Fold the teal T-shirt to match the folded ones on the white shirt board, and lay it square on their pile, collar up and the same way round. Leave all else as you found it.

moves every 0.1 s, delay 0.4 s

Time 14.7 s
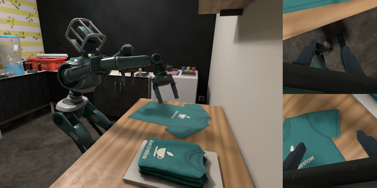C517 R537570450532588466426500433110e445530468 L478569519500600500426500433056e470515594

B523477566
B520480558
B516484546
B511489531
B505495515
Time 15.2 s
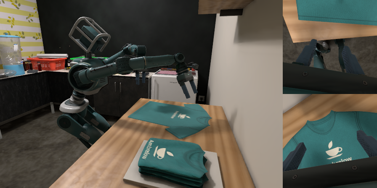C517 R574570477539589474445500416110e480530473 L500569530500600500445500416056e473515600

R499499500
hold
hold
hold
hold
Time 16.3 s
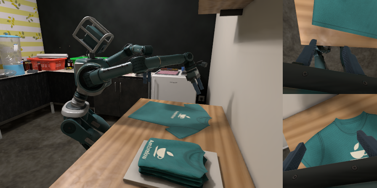C517 R586571491541588479454500411110e493531477 L507570535500600500454500411056e473516603

R509529498500500500461 L503532500
R509530498 L503533499
R509530499500500499470 L503533499
R508529499 L502532499
R507526498500500500481 L502528499
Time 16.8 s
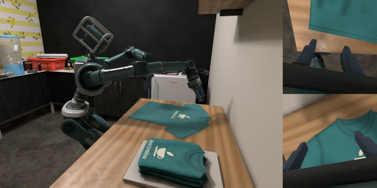C517 R590585490541589478453500411092e496538479 L508584535500600500454500411056e476522603

R506522499 L502524499
R505518499 L502520500
R503511500 L501511500
L500504500
hold
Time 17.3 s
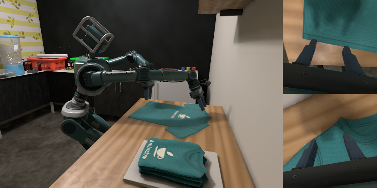C517 R594599489541589479453500411055e498547484 L509600535500600500454500411056e479530602

hold
L500500500
R501503499 L500503500
R502506499 L500507500
R502509500 L500510500
R501508500 L500509500
R501506499 L500507500
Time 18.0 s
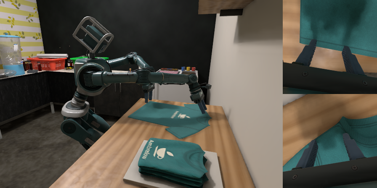C517 R595602489541588479453500411055e499549486 L509603535500600500454500411056e480531602

R501504499 L500505500
R501504499 L500503500
R501504499 L501503500500500500497
L501504500500500500496
L500504500
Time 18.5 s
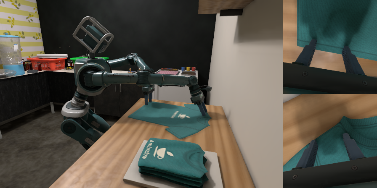C517 R596605489541588479454500411055e499552488 L509607535500600500454500411056e480534601

L500504500500500500503
hold
R501505499
R501505499499499500491 L500503500500500500492
hold
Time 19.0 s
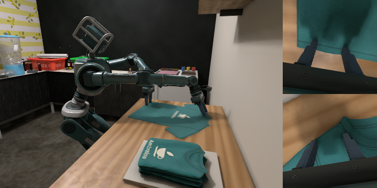C517 R596605488542588479453500411055e499552489 L509608535500600500454500411052e480534601

hold
R500505500500500501503
R500505500500500501497 L500504500500500501495
hold
L500503500
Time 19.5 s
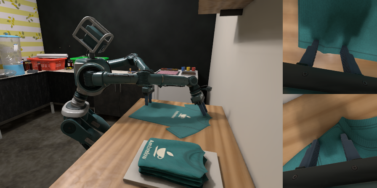C517 R596605488542588478454500411046e499552489 L509608535501600500454500411047e480534602

hold
R500505499500500501492 L500503500500500500494
hold
R500505500500500500503
hold
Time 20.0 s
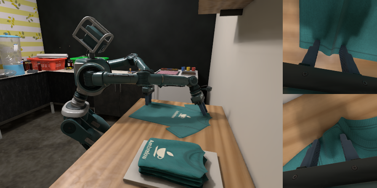C517 R596605488542588478454500411043e499552489 L509608535500600500454500411042e480534601

R500505499500500501492 L500504500501500501495
hold
L500503500500500500500
hold
R500506500500500500495 L500504500500500500494
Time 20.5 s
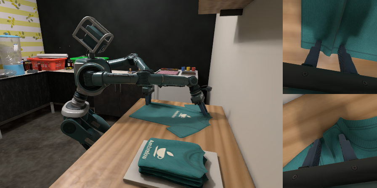C517 R596605488542588478454500411039e499552489 L509608535500600500454500411032e480534601

hold
R499505499
hold
R500506499500500501494 L500503501500500501494
hold
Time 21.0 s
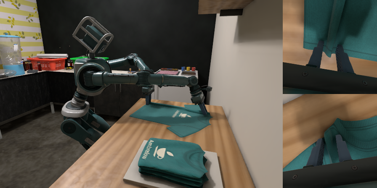C517 R596605488543588478454500411026e499552489 L509608534501600500454500411026e480534601

L500504500
R499505500
R500505500500500501495 L500504500501500500495
R500506500
hold
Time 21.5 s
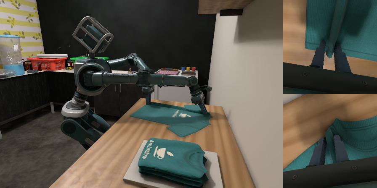C517 R596605488542588478454500411020e499552489 L509608535500600500454500411020e480534601

R500505500 L500503500
R500505500500500501492 L500503501500500501492
R500505500500500501492 L500504501500500501492
hold
R500506500 L500504500500500500495
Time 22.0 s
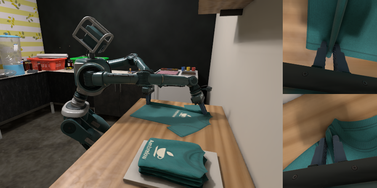C517 R596605488542588478454500411015e499552489 L509608534501600500454500411015e480534601

hold
hold
L500503500
hold
R500505500 L500504500
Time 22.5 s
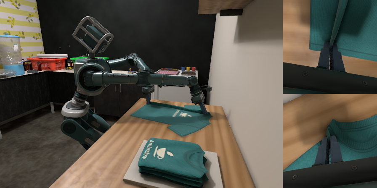C517 R596605488542588478454500411005e499552490 L509608535500600500454500411004e480534601

hold
hold
hold
hold
R500506500
hold
L500503500
hold
R499505500 L500504500
hold
R500506500500500500495
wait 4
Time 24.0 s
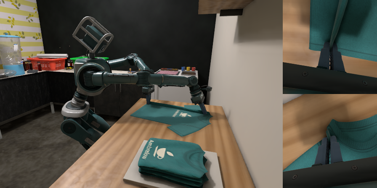C517 R596605488542588478454500411005e499552489 L509608535500600500454500411004e480534601

hold
R500505500
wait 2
R499500499501500501500 L500498501501500500500
R499494498502501500500 L499491501
R498484497 L499482500502501499500
R497476497503501499500 L498474500503502499500
R495472495504502499500 L497470500504502498500
R494471493504503498500 L497469500504503498500
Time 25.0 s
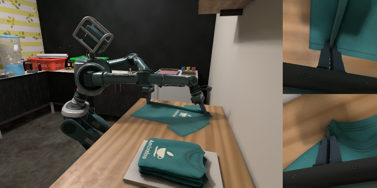C517 R596604488542588479454501411004e499551487 L509607535500600501454501411004e480533601

R493469492504503497500 L496468501505503498500
R492471492505503498500 L496468501505503498500
R491474491505503498500 L496471500505504497500
R491477491505504498500 L496475500505504497500
R492482492504503498500 L497481500504503498500
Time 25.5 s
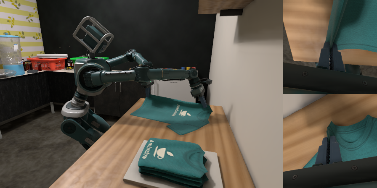C517 R593590485544588483450508414004e496542477 L508591535504600507451508413004e477524599

R494487494503502498500 L498487501503502499500
R497494497 L498493501
L499498500
hold
hold
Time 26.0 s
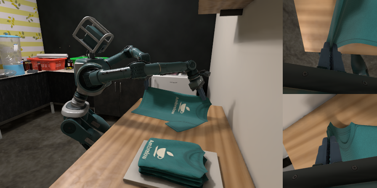C517 R589579481547587487446517417004e491536467 L507579535509599514446517417004e473518597

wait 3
R499496498501501499500 L500496500502501499500
R498491496502502498500 L500491501503502498500
R496485493503503498500 L500485501503503498500
R495481492504504497500 L501481502504504497500
R493478490505504497500 L501478502505504496500
